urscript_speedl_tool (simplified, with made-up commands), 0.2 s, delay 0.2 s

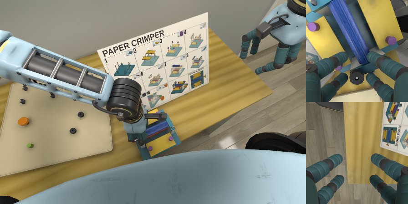R 273 297 275, 0 100 0, -45 0 89, 40, tips 19 -28 131, 19 28 131, -19 28 131, -19 -28 132. L -44 504 151, 8 100 -1, -4 0 -100, 26, tips 19 22 131, 19 -21 131, -19 -22 131, -19 22 131. Base. Head -13 63. Camera 602, 0 89 45, 100 0 0

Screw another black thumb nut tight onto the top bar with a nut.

right: speedl(in_tool([0.000, 0.000, 0.000, 0.00, 0.00, 0.00]), a=5)
right: rq_move(165)
right: set_thumb([0.000, 0.000, 0.000])
right: set_index([0.000, 0.000, 0.000])
right: set_middle([0.000, 0.000, 0.000])
right: set_ring([0.000, 0.000, 0.000])
left: speedl(in_tool([0.000, -0.008, -0.007, 0.03, 0.00, -0.43]), a=5)
left: rq_move(194)
left: set_thumb([0.000, -0.013, -0.002])
left: set_index([0.000, 0.013, -0.001])
left: set_middle([0.000, 0.012, -0.002])
left: set_ring([0.000, -0.012, 0.000])
set_base([0.000, 0.000, 0.00])
set_head([0.00, 0.00])
